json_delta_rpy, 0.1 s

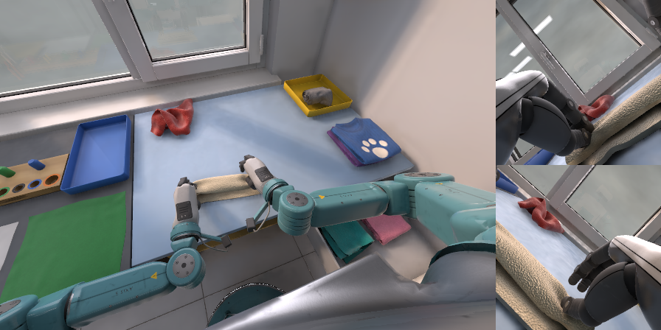R 479 -123 739, 49 8 -87, 87 4 50, 19, tips 17 33 123, 21 67 125, 4 68 125. L 496 40 741, 76 -9 -64, -64 4 -77, 0, tips 13 -37 124, 21 -43 123, 5 -50 126. Base. Head -20 54. Camera 202 -25 1204, 55 -20 -81, -34 -94 0

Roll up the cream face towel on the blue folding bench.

{"right": {"position": {"x": -1.5, "y": 0.0, "z": 0.3}, "rotation": {"roll": -0.2, "pitch": 3.2, "yaw": 0.0}, "grip": 0.36, "thumb": {"thumb_x": -0.3, "thumb_y": -1.8, "thumb_z": 0.1}}}
